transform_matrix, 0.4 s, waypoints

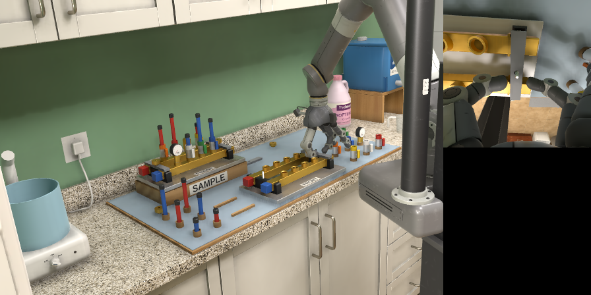R 502 104 949, 0 0 -100, 43 -90 0, 31, tips 0 -28 158, 30 118 162, 0 26 161, -30 119 162. Camera -887 789 1502, 92 -23 -31, -27 -96 -9
matrix: 0.904 0.428 -0.005 0.502 0.428 -0.904 0.000 0.104 -0.004 -0.002 -1.000 0.949; gripper: 0.031; thumb: 0.000 -0.028 0.158; index: 0.030 0.118 0.162; middle: 0.000 0.026 0.161; ring: -0.030 0.119 0.162

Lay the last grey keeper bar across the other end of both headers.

matrix: 0.900 0.436 -0.005 0.502 0.436 -0.900 0.000 0.105 -0.004 -0.002 -1.000 0.962; gripper: 0.030; index: 0.030 0.125 0.157; middle: 0.000 0.025 0.160; ring: -0.030 0.124 0.157
